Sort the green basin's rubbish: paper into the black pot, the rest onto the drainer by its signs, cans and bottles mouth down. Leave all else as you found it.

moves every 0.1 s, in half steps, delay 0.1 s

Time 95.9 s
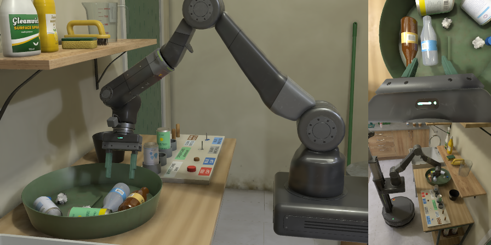C514 R453611543494591460401500514062e516490539

R499530490
R499540490
R501544489
R502544490
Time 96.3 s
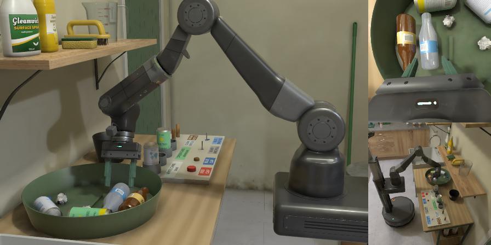C514 R452620540495591459401501514062e511495538

R501532492
R500522494
R500512497
R502506499
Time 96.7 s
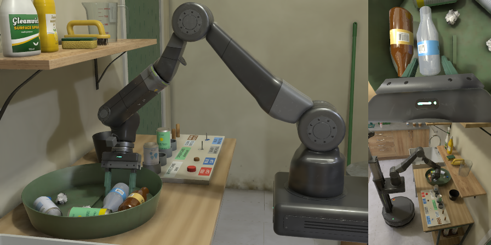C514 R452625540495591459401501514062e508498538

R502502499
R502500499500500500484
hold
hold
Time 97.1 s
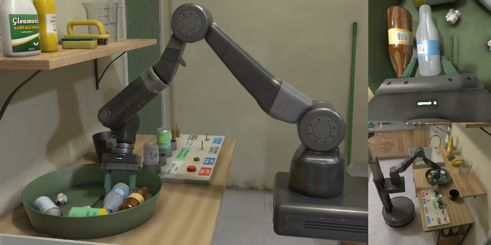C514 R452625539495591459401501514056e508499538

hold
hold
hold
R503480503
R504460505501500502500
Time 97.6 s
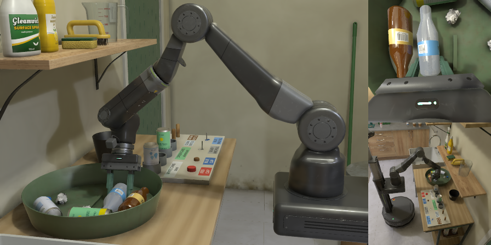C514 R452624540495591459401501514048e509498538

R505436514504502505500
R507422526508502506500
R510408547515500508500
R516404566525500507500
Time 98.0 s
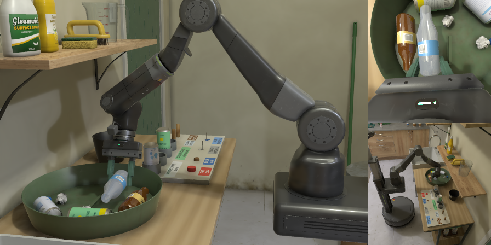C514 R453611544491593463401497515048e519487538

R519404579535500506500
R520410583541498504500
R520414586545498503500
R521420591545500503500
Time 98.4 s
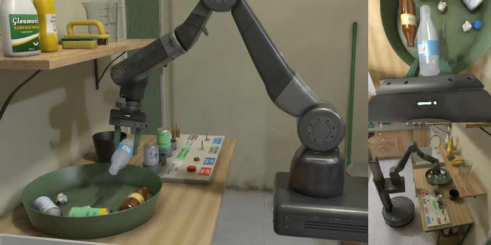C514 R457591561487598488401489512048e532476536

R524424596545502503500
R526430602545504500500
R527436607544504499500
R530442612544506499500
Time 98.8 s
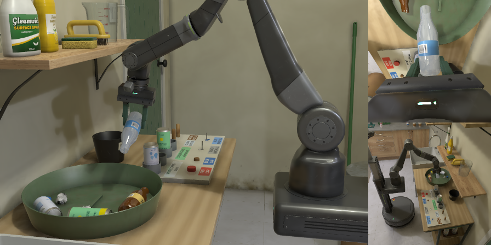C514 R462576581486597520402484510048e541471535

R531448617543508497500
R534456617541508496500
R533466620540508494500
R535472621542508493500
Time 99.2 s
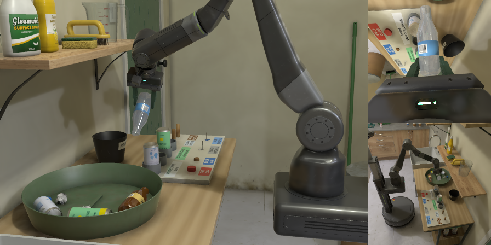C514 R469564609491585551402484510048e544470540

R536480623540506491500
R536486623537506491500
R536496623535506488500
R536504623533504487500
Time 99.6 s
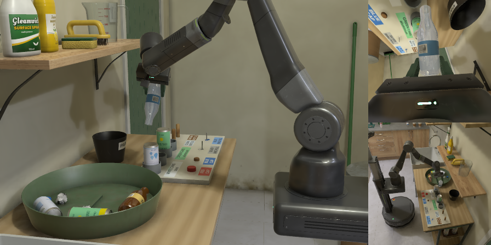C514 R475561632499571570401487511048e541474549

R535514621532502488500
R535522618529500488500
R534534617526500487500
R530542615525498489500
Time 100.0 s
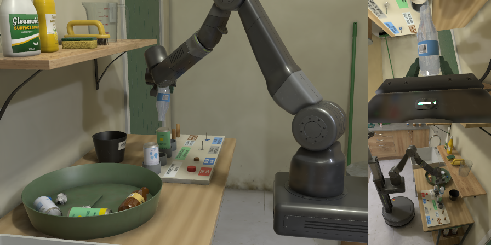C514 R483565661507552585401495511048e537482564

R524548606519500491500
R522548595515502492500
R518544578510502496500
R513536558507502499500
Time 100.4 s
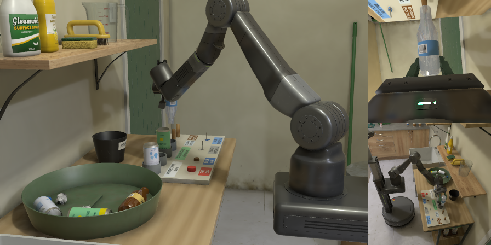C514 R488575681510542590401500511048e534494579

R508522536503502500500
R505512517501502502500
R502502506
hold
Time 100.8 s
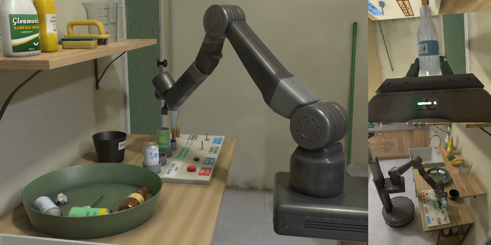C514 R489579687511541590401499513048e533499583

R502498499
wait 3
R502498496
hold
hold
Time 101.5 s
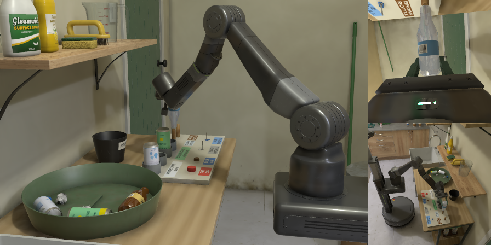C514 R489579687511541590401499513048e533499583

hold
R497500497500500497500
R495502497
R495504497
R500506497
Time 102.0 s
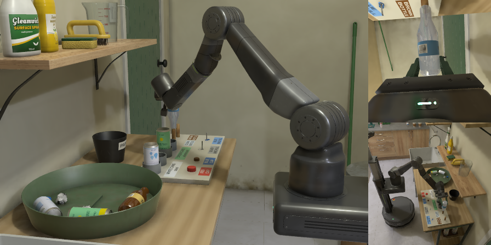C514 R488580687512541590401500513048e532500583

R503510497
R502514499
R502522499
R502528499
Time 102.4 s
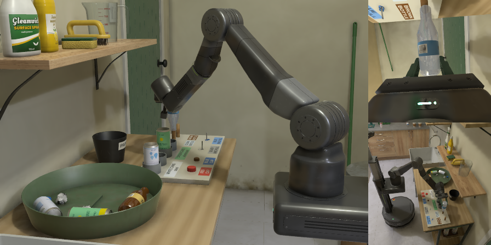C514 R488584687512541590401500513048e531501585

R503532497
R502534496
R503536497
R502534499
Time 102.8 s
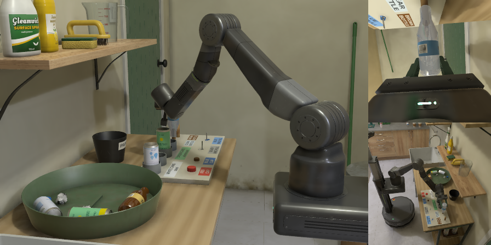C514 R488592687512541590401500513048e529506587

R502524499
R502516499
R502508499
R503504497
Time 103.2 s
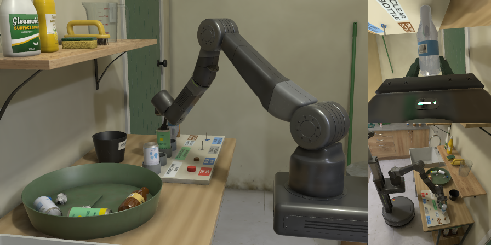C514 R488596687511541590401500513048e528509589

hold
hold
hold
R502500499499500498520
hold
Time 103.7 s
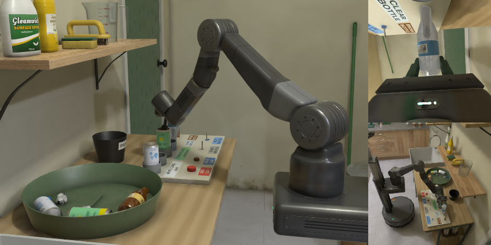C514 R488596687512541590401500513048e528509589

hold
hold
hold
hold
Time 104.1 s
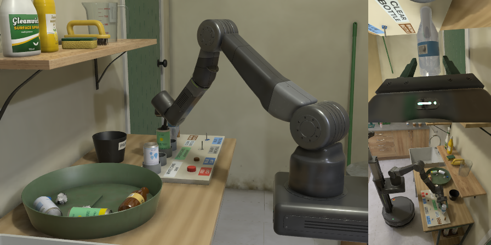C514 R488596687512541590401501513068e528509589

R500496497
hold
hold
hold
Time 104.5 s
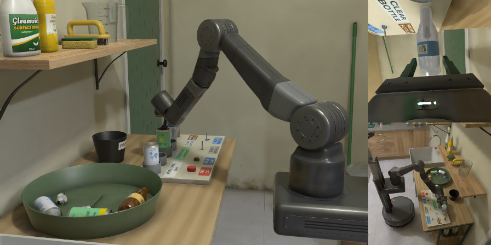C514 R488596687512541590401501513068e528509589

hold
hold
R501486483
R498474464
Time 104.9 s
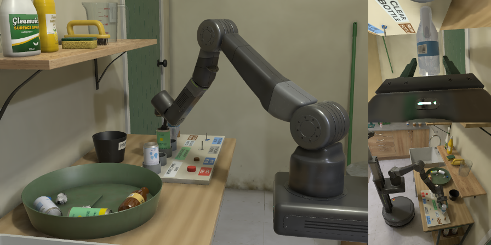C514 R488594685512541590401501513068e528508588

R496462445
R498462428
R506470404494502502500
R514482383491506505500
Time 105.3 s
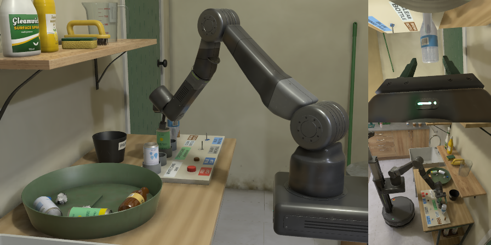C514 R487589671512543590401500513068e529498578

R517490374489514509500
R515498369491522514495
R513502369492526518500
R508504370493530519500
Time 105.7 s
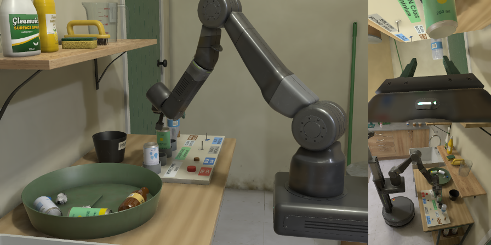C514 R490588644518550585404492526068e527488563

R504504371493530519500
R498506371495530518500
R494506369495530518500
R487508370495530518500
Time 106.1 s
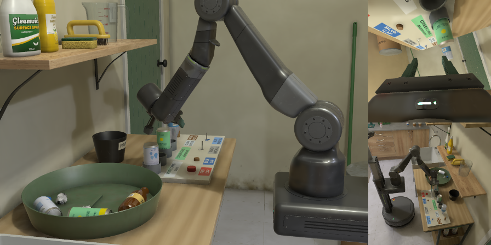C514 R490589613529557577415479548063e524485546

R483508371496530520500
R477508374496532520500
R471508373493532519500
R468510373492532521500
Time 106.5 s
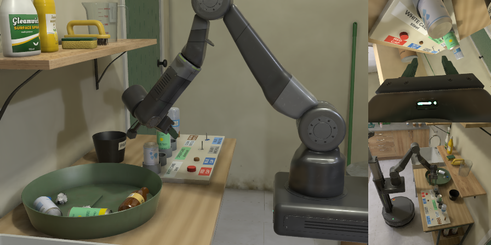C514 R484591587536564567431470566063e521484532

R465512376492534521500
R461512377490536519500
R457514378486536518500
R454514378486538518500
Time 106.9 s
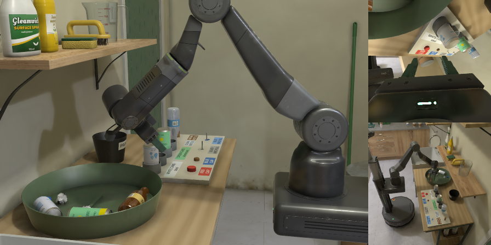C514 R477593564541573555451467581063e517487520

R451516381485538516500
R445516383481538514500
R439518386479540513500
R436518388478540511500
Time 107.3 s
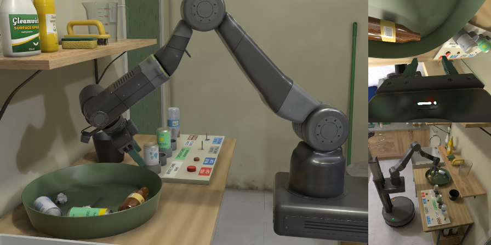C514 R466596539546583533479474594063e512493513

R430520391477538510500
R427520393475536508500
R421524399476530506500
R418528404477522507500
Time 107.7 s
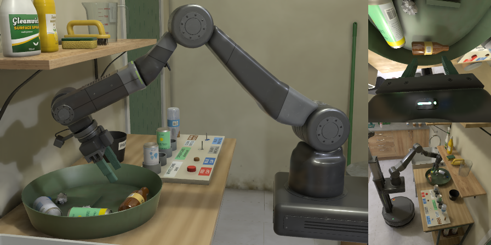C514 R448601514546589505506491599063e504503508

R423534416483514507500
R436534434488508508500
R457534458
R476528476495500504500
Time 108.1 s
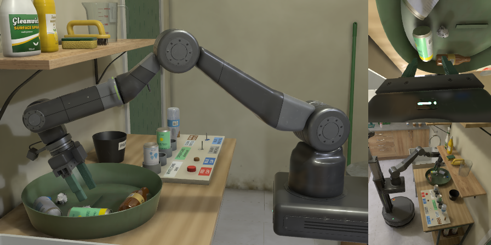C514 R437609502543590497511498599063e497516504

R489520491
R495510497498500501500
R500506500
hold
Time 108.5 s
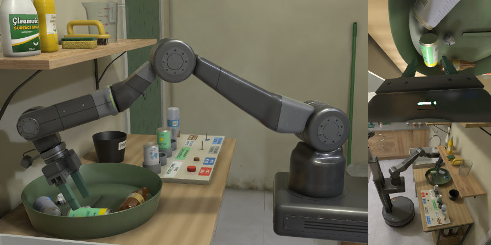C514 R435611501542591496511499599063e496520503

hold
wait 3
R503498503
R502498506
hold
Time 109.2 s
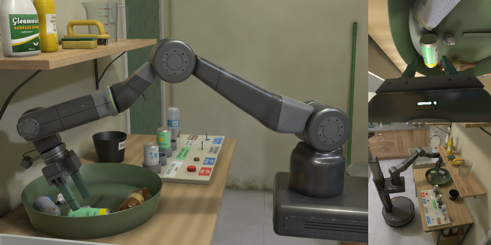C514 R435611501542591496511499599063e496519504

hold
hold
R504508502499500498500
R505520503
R507530502499500498500
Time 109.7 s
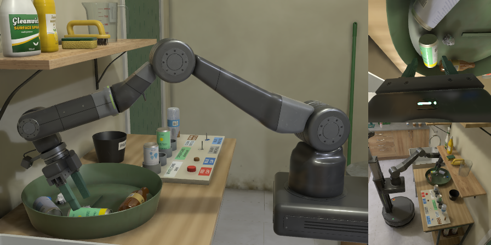C514 R436612502543590496511500599063e495521504

R508536501
R511542501
R513542499
R510530499
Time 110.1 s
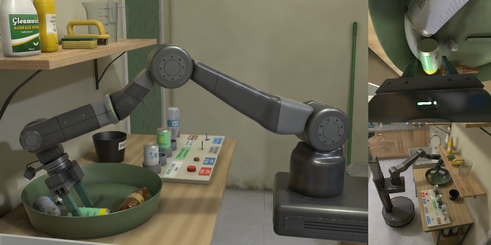C514 R437622502543590495511500599063e494524503

R507520499
R504512502
R504506502
hold
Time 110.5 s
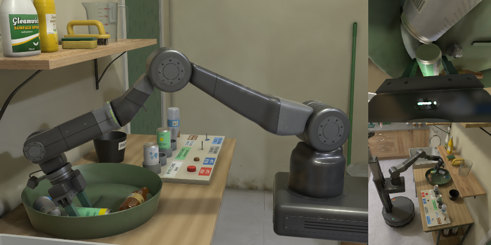C514 R438625501543590495511500599063e493525503

hold
R501498502498500501486
hold
R501498502500500500500
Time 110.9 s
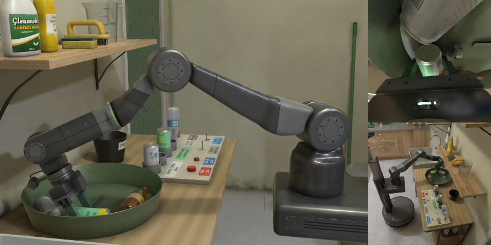C514 R438625501543590495511501599063e493525503

hold
hold
hold
R501480502500500500497
R498462501
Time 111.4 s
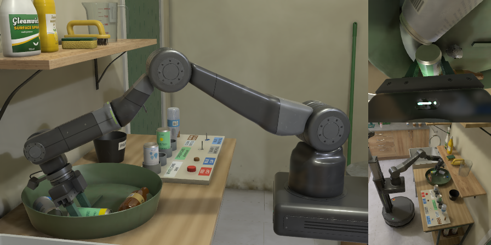C514 R438624501543590495511500599051e493524503

R501452504
R508454509497500500500
R532450525493500498500
R557446543490500495500
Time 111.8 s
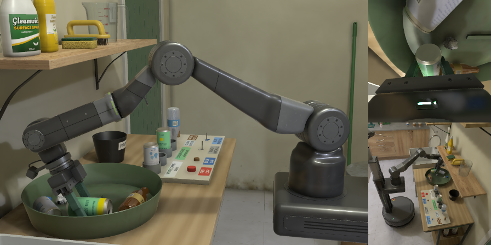C514 R440615504543590493511502599051e497517506

R577446560482500495500
R583452570472500495500
R584458578464500502500
R580462579461500507500
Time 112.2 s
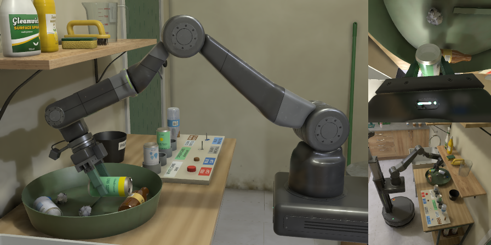C514 R455605516546587480511517598051e506500519

R577466581460504512500
R571472584461508516500
R565476589465510523500
R561480590467514526500
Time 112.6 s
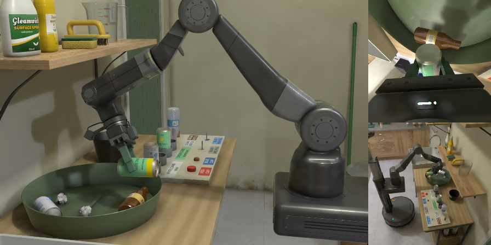C514 R472599536532581451511548587051e517489537

R555482593473518529500
R551484597477520534500
R545486599482522537500
R542490602486522539500
